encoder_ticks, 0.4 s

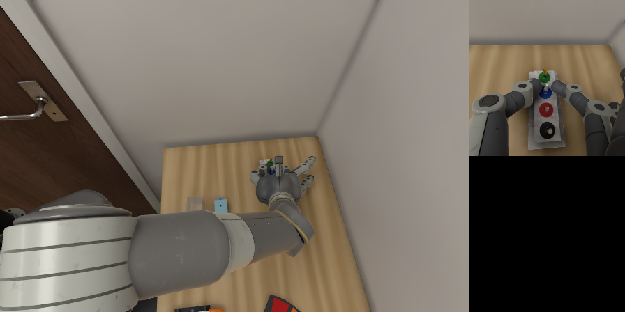R joints 45 33 30 115 45 52 -56, 619 29 50, 37 71 -60, 90 -44 3, 13, tips 0 -20 175, 30 110 168, 0 17 178, -30 110 168. Torso joints 593. Camera 354 -250 763, 22 45 -87, 90 -44 0
2561,2427,2387,3358,2562,2635,1414,13,0,-20,175,30,110,168,0,17,178,-30,110,168,593

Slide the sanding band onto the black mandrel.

2566,2403,2387,3362,2552,2654,1424,15,0,-20,175,30,124,158,0,18,178,-30,124,158,593
